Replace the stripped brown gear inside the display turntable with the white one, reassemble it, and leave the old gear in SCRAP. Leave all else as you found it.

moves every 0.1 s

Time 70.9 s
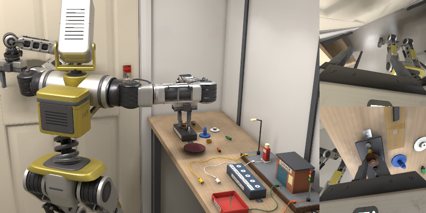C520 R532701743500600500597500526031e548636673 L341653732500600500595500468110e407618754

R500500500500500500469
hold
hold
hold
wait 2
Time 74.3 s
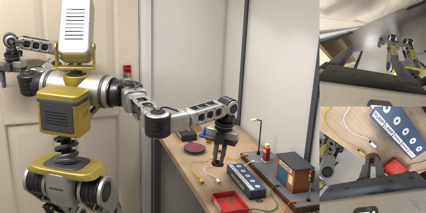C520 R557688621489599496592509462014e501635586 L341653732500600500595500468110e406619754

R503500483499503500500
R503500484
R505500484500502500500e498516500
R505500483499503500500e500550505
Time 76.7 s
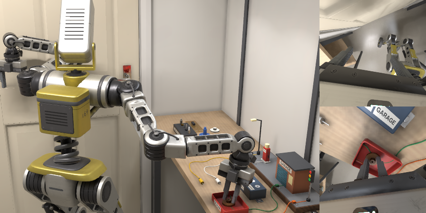C520 R563707588483598495585512450030e501655589 L341653732500600500595500468110e406618754

Re499497499
hold
hold
hold
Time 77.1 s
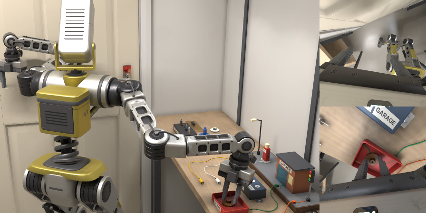C520 R564707589483598495585512450030e501654589 L341653732500600500595500468110e406619754

R500493500e500493498
R500485500e499482495
R500479500e499476494
R501476503501499500500e500474495
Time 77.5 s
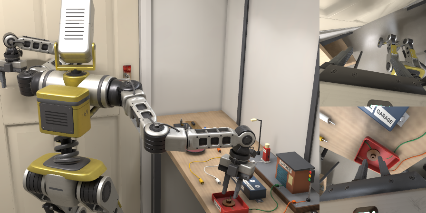C520 R563701588483598495585512450030e501648587 L341653732500600500595500468110e406619754

R502478520e503473497
R502483538500498499500e507469499
R501491549500497499500e509469501
R500497553500495499500e514482505
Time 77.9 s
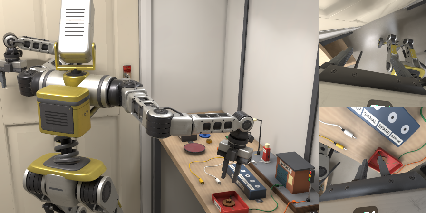C520 R564694605484599495588511453030e503635587 L341653732500600500595500468110e406619754

R501500554501493499500
R502501553501493499500
R502501553501492498500e521503511
R502500553501491498500e523504513
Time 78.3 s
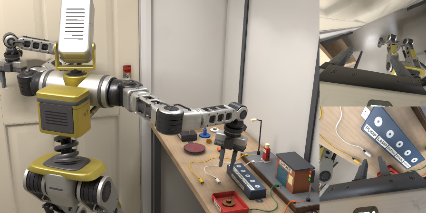C520 R565695629488599494593509464030e511634591 L341653732500600500595500468110e406618754

R502499553502491498500e524503515
R502500554502492499500e528501519
R502500554501492499500e529501522
R502500553501492498500e529503525
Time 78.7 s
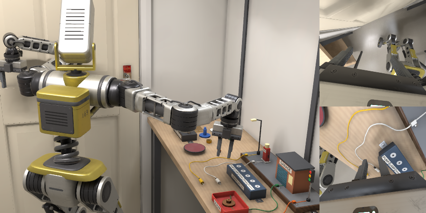C520 R566695652490599494597508476030e523635599 L341653732500600500595500468110e406619754

R502499553502491498500e528501527
R501500553502491498500e528500531
R502500553501492498500e528500535
R502500553501492499500
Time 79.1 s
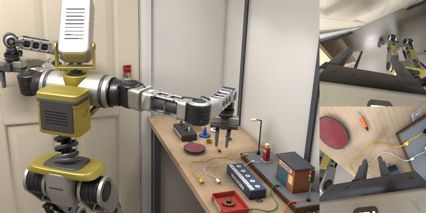C520 R567695675494600494599506489030e536635612 L341653732500600500595500468110e406618754

R502500554502491499500
R502500554502491498500
R502500553502491498500
R501500553502492499500
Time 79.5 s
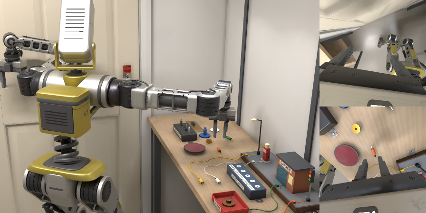C520 R567695699496600496600504503030e546634630 L341653732500600500595500468110e406618754

R501500554502492499500
R502500554501491498500
R502500554502491498500
R501500553502492499500e502497549 Le499500500
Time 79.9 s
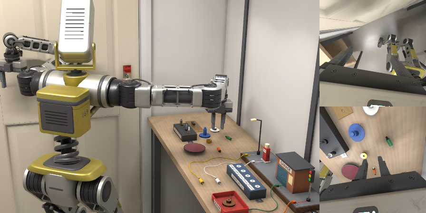C520 R568695723498600498599502516030e550634652 L341653732500600500595500468110e406618754

R501500553502492499500
R502500553502493498500
R502504550501495499500
R501507545501497499500
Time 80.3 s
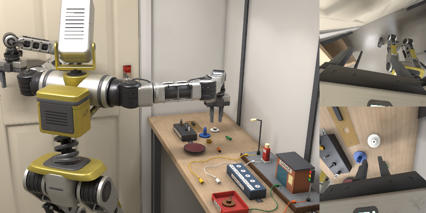C520 R569696745499600499597501525030e548634674 L341653732500600500595500468110e406619754

R501512534501498499500
R501516522
R501514511
R500510504
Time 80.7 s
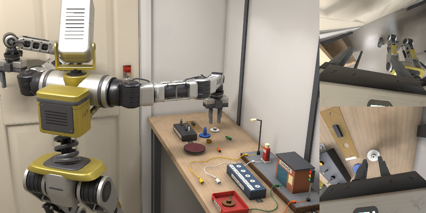C520 R569701754500600500597500526030e543637687 L341653732500600500595500468110e406619754

R500505500
hold
hold
R501500500
hold
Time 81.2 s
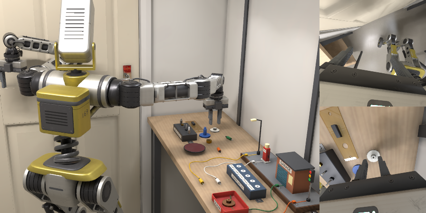C520 R569702754500600500597500526030e543637687 L341653732500600500595500468110e406619754

hold
R501505500
R502510500500499500500
R501513500
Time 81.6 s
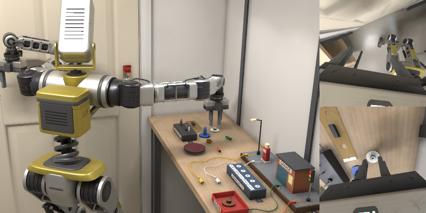C520 R570704754500600500596500526030e543638687 L341653732500600500595500468110e406619754

R500513500
R500511500
R500507500
R500504500
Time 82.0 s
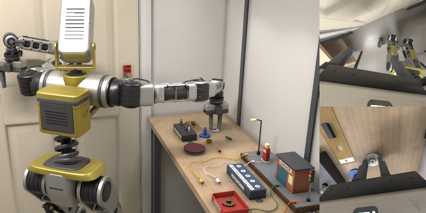C520 R569709754500600500596500527030e542640688 L341653732500600500595500468110e406619754

hold
hold
R500500500500500500470
hold
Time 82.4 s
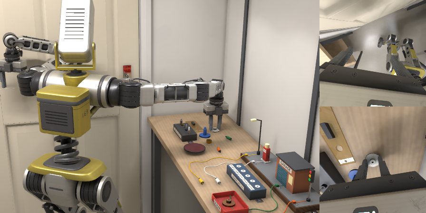C520 R569709754500600500596500526029e542640688 L341653732500600500595500468110e406619754

hold
hold
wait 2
R500493500
R500485500
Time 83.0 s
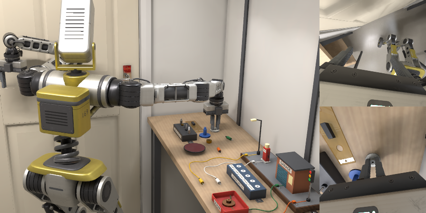C520 R569708754500600500596500527014e542640688 L341653732500600500595500468110e406619754

R497475499
R491467497
R482467494
R474472492
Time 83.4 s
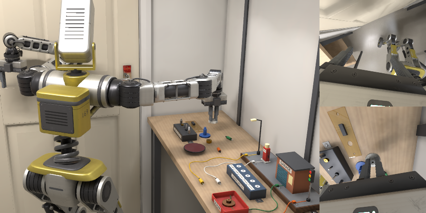C520 R565696752500600500596500526014e545635683 L341653732500600500595500468110e406619754

R464480490e506488481
R457486488
R454493486
R455498487
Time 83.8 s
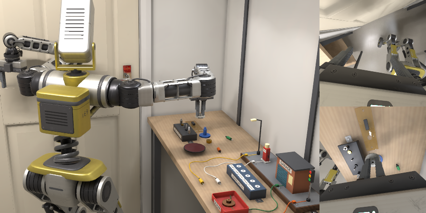C520 R548689747501600500596499527014e548631675 L341653732500600500595500468110e406619754

R459502489
R465505491
R476509493
R486512496
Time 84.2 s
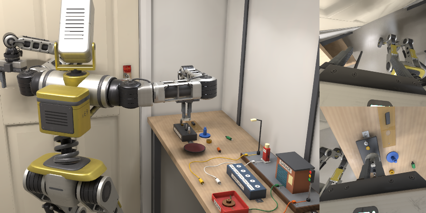C520 R533691743500600500596500526014e548632673 L341653732500600500595500468110e406619754

R494512498
R498509500
R499505500
hold
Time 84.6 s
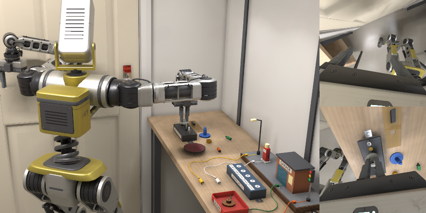C520 R531695743500600500596500526014e548633673 L341653732500600500595500468110e406619754

hold
hold
R501500500
R502501500
R501502500
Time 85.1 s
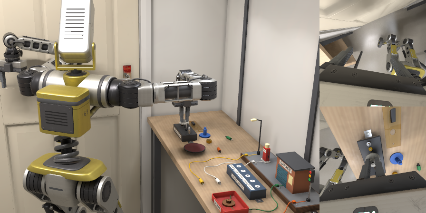C520 R532695743500600500596500526014e548633673 L341653732500600500595500468110e406619754

R500503500
R500504500
R500506500
R500509500
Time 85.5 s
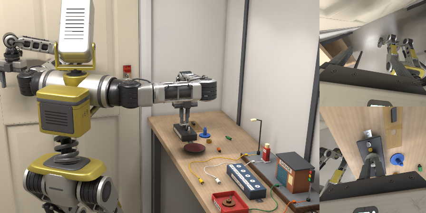C520 R532698743500600500596500527014e548634673 L341653732500600500595500468110e406619754

R500512500
R500509500
R500505500
R500502500
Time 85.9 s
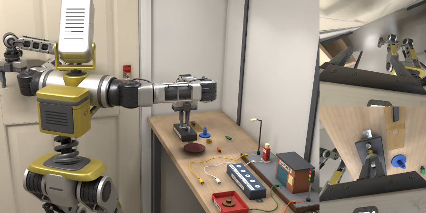C520 R532701743500600500596500526014e548635673 L341653732500600500595500468110e406619754

hold
hold
R500501500500500500516
hold
hold
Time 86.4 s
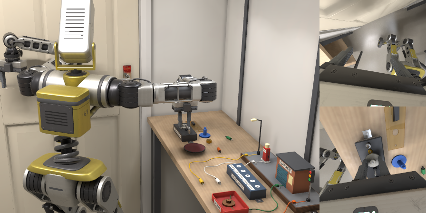C520 R532701743500600500596500526030e548635673 L341653732500600500595500468110e406619754

hold
R500496500
R500488500
R507483499
R519481496
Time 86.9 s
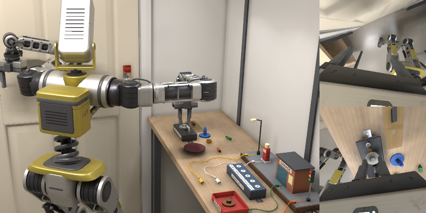C520 R533697743500600500596500527030e548634673 L341653732500600500595500468110e406619754

R532485493
R541492492e502496486
R542498492e502498489
R536502493e501500493
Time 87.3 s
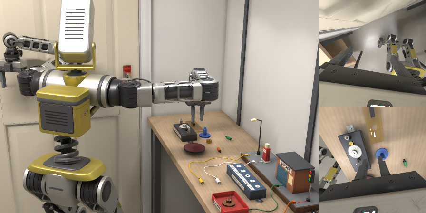C520 R549693739500600500596500526030e549632667 L341653732500600500595500468110e406618754

R525505495e500500496
R514507497
R506505499
R502502499
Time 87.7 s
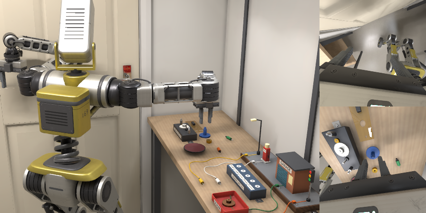C520 R556695738500600500596500527030e549633666 L341653732500600500595500468110e406619754

hold
R500500500
hold
R499505500
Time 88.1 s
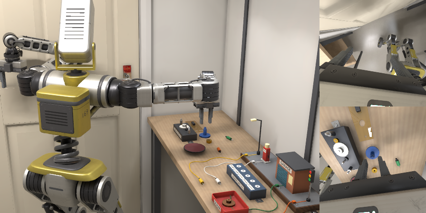C520 R556695738500600500596500526030e549633666 L341653732500600500595500468110e406619754

R499513500
R499521500
R500525500
R500522500
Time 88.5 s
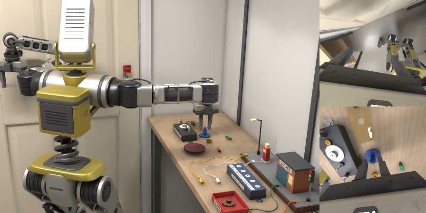C520 R556704738500600500596500526030e549635667 L341653732500600500595500468110e406619754

R500516500
R500509500
hold
hold
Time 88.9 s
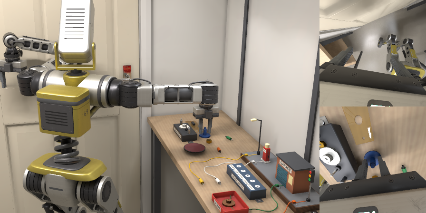C520 R556708738500600500596500526030e549636668 L341653732500600500595500468110e406619754

R500500500500500500470
hold
hold
hold
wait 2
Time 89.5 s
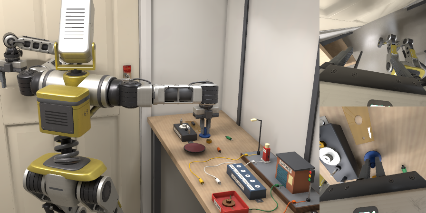C520 R556708738500600500596500526015e549636668 L341653732500600500595500468110e406619754

R500493500
R499484500
R495470500
R490461499
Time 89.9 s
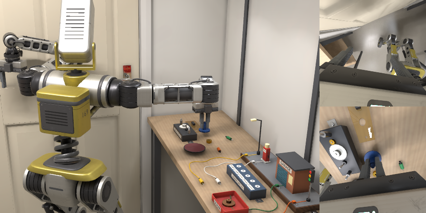C520 R554698738500600500596500526015e549635667 L341653732500600500595500468110e406619754

R480462497
R471470495
R465480495
R464490495
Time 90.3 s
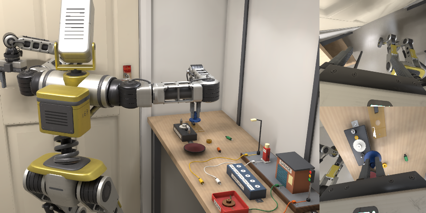C520 R542687736501600500596499526015e550631664 L341653732500600500595500468110e406619754

R470500496
R478507497
R489510498
R497509500
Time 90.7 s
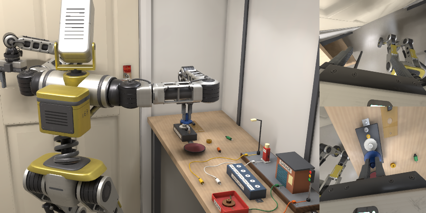C520 R534689735500600500596500526015e550632664 L341653732500600500595500468110e406619754

R500505500
hold
R500500500
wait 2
R500501500
R500503500
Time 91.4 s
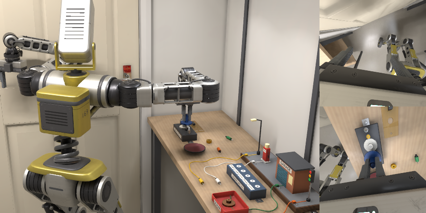C520 R534690735500600500596500526015e550632664 L341653732500600500595500468110e406619754

R500505500e499497500
R500506500
R500506500
R500508500
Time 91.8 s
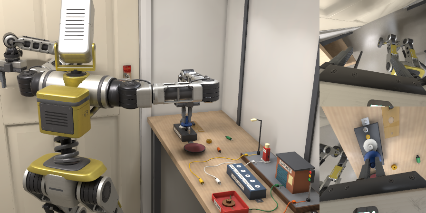C520 R534693735500600500596500526015e550632664 L341653732500600500595500468110e406619754

R500510500
R500511500
R500508500
R500505500
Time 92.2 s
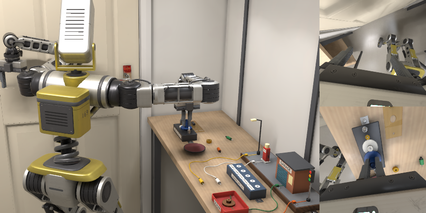C520 R534697735500600500596500526015e550633665 L341653732500600500595500468110e406619754

hold
hold
hold
R500501500500501500516
hold
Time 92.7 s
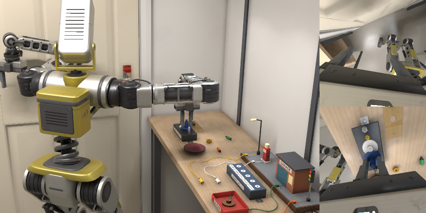C520 R534697735500600500597500526031e550633665 L341653732500600500595500468110e406619754

hold
hold
R500496500
R500490500
R500482500
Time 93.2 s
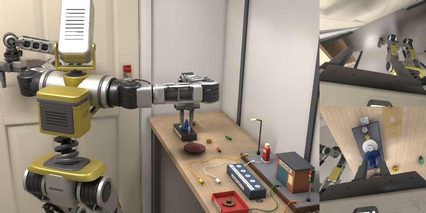C520 R534695735500600500597500526031e550633665 L341653732500600500595500468110e406619754

R500477500
R502477506
R505481517
R509488530500500500496
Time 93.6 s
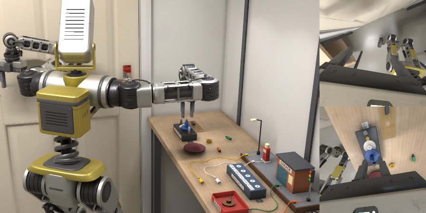C520 R535686738500600500597500526031e549631667 L341653732500600500595500468110e406619754

R513495543
R514504550
R514510551500500500500
R513518546
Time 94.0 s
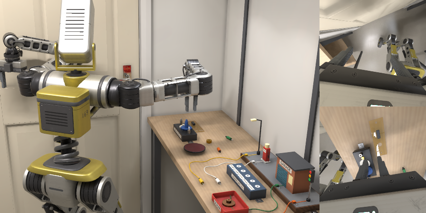C520 R541687758500600500597501526027e544631686 L341653732500600500595500468110e406619754

R511525538
R509529528
R506529517
R503525508
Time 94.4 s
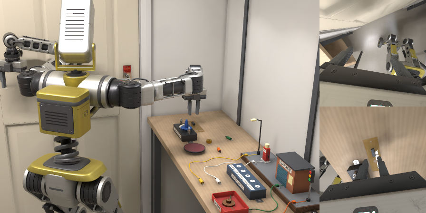C520 R544698770499600500597501526027e536636699 L341653732500600500595500468110e406619754

R501517503
R500509501
hold
hold
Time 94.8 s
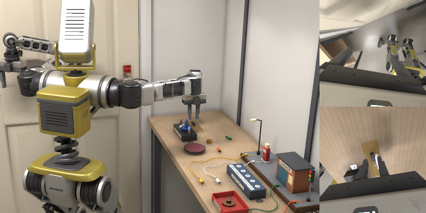C520 R544703771500600500597500526027e535638700 L341653732500600500595500468110e406619754

hold
R500505500
R500510500500499500500
R500513500
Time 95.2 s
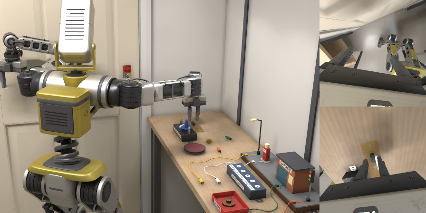C520 R545706771500600500596500526027e535639700 L341653732500600500595500468110e406619754

R501513500
R500511499
R500507500e499500501
R500503500e499498503
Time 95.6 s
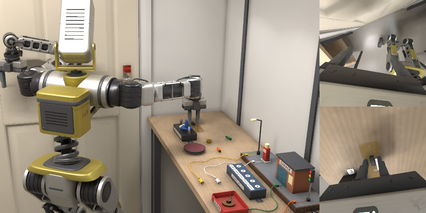C520 R545710771500600500596500526027e535641701 L341653732500600500595500468110e406619754

hold
hold
R500500500500500500473
hold
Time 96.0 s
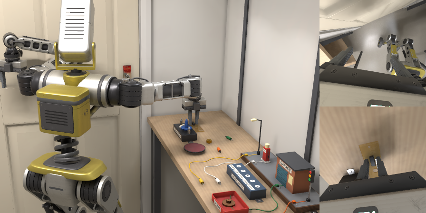C520 R545710771500600500596500526011e534640701 L341653732500600500595500468110e406618754

hold
hold
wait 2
R500492500
R500483500
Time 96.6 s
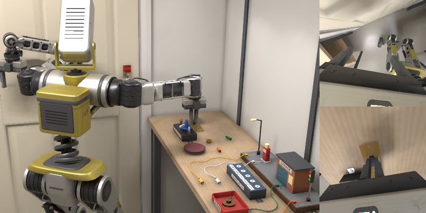C520 R545707771500600500596500526011e535640701 L341653732500600500595500468110e406618754

R498469497
R497458493
R494455486
R490460479
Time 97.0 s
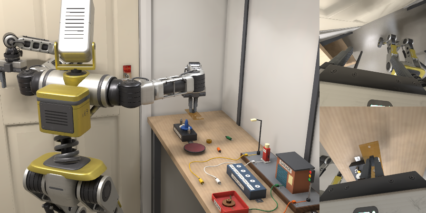C520 R543690767500600501596500526011e539633696 L341653732500600500595500468110e406618754

R485469471
R482478464
R481488461
R482496463
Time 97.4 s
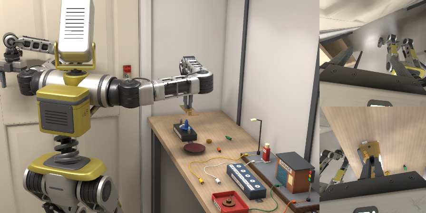C520 R535682751500600501596499526011e545629682 L341653732500600500595500468110e406618754

R485505471
R490510480
R495512490
R498510497
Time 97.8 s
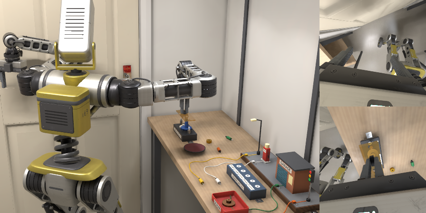C520 R531686744500600500596500526011e548630674 L341653732500600500595500468110e406618754

R500506499
R500502500
hold
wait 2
R499501501
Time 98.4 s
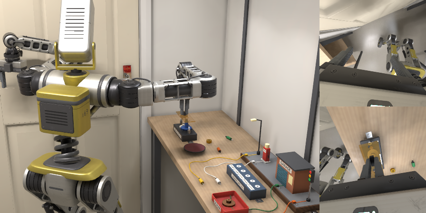C520 R531687744500600500596500526011e548631674 L341653732500600500595500468110e406618754

R499502501
R499502500
R500503500
R500506500
